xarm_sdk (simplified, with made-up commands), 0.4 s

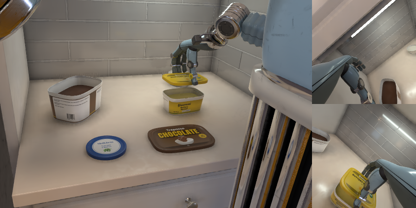R 546 -29 1015, -1 -1 -100, 99 12 -1, 90, tips 16 32 128, 25 138 127, 6 139 128, -11 136 122, -28 136 106. L 518 300 1250, 0 0 -100, -100 0 0, 108, tips 16 -23 126, 25 -155 127, 7 -155 127, -11 -156 122, -28 -156 103. Camera -215 353 1284, 85 -33 -41, -33 -94 7
right.set_servo_cartesian([546.2, -29.2, 1015.0, -179.3, 0.4, 96.9])
right.set_gripper_position(710)
right.move_thumb(16.4, 31.8, 128.3)
right.move_index(24.8, 138.3, 127.3)
right.move_middle(6.4, 138.6, 127.6)
right.move_ring(-11.3, 136.0, 122.3)
right.move_little(-27.7, 135.7, 106.5)
left.set_servo_cartesian([518.3, 299.7, 1250.4, 180.0, 0.0, -90.0])
left.set_gripper_position(850)
left.move_thumb(16.1, -22.7, 126.3)
left.move_index(24.9, -155.2, 127.3)
left.move_middle(6.5, -155.1, 127.3)
left.move_ring(-11.4, -155.8, 122.5)
left.move_little(-27.9, -155.8, 103.1)

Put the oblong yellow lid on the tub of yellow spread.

right.set_servo_cartesian([541.0, -29.7, 995.8, -184.6, 1.7, 96.3])
right.set_gripper_position(693)
right.move_thumb(15.7, 32.3, 127.9)
right.move_index(24.9, 137.4, 127.5)
right.move_middle(6.4, 138.4, 127.7)
right.move_ring(-11.3, 135.8, 122.3)
right.move_little(-27.7, 136.2, 106.5)
left.set_servo_cartesian([518.4, 299.8, 1250.4, 180.0, 0.0, -90.0])
